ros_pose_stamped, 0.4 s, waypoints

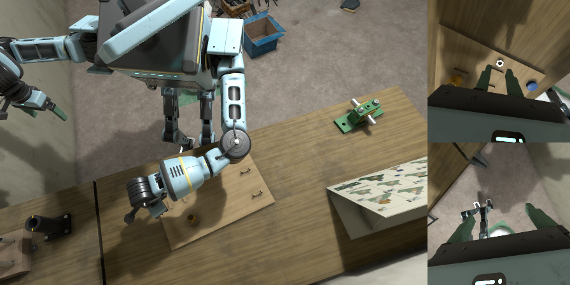R 353 -356 247, 0 0 -100, 0 -100 0, 110. L 578 69 69, 0 0 -100, -70 -71 0, 31. Base. Camera 705 358 973, -40 -14 -91, -16 98 -8
right_pose: {position: {x: 0.3532, y: -0.3561, z: 0.2473}, orientation: {x: -1.000, y: 0.001, z: -0.002, w: 0.000}}
right_gripper: {position: 0.1100}
left_pose: {position: {x: 0.5781, y: 0.0690, z: 0.0685}, orientation: {x: -0.925, y: 0.379, z: 0.002, w: 0.002}}
left_gripper: {position: 0.0312}
base: {forward: 0.0000, left: 0.0000, turn_left: 0.000}

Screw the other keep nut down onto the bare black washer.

right_pose: {position: {x: 0.3530, y: -0.3556, z: 0.2473}, orientation: {x: -1.000, y: 0.001, z: -0.002, w: 0.000}}
left_pose: {position: {x: 0.5769, y: 0.0660, z: 0.0267}, orientation: {x: -0.922, y: 0.386, z: -0.002, w: 0.001}}
base: {forward: 0.0000, left: 0.0003, turn_left: 0.000}
